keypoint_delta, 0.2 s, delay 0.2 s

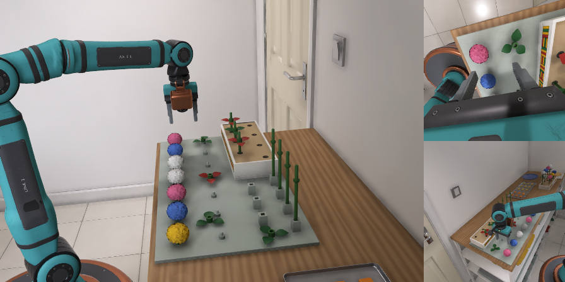R -129 476 1344, 0 100 -1, 100 0 10, 72. Camera 595, -3 39 92, 100 7 0

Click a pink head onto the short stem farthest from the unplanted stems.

R464541518499499502499500502
